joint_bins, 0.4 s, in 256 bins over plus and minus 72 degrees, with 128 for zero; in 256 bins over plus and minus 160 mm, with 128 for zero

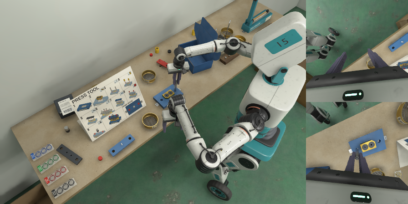R joints 97 -12 -109 36 -70 83 -89, 570 44 914, 0 0 -100, 70 71 0, 15. L joints 121 78 -112 115 99 -94 -9, 380 380 978, 1 0 -100, 71 71 1, 86. Torso joints 350. Base. Camera 85 985 2172, 34 -47 -82, -81 -59 0

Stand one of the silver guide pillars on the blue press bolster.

127 128 128 128 127 127 128 1 128 128 128 128 128 128 128 171 128 128 128 128
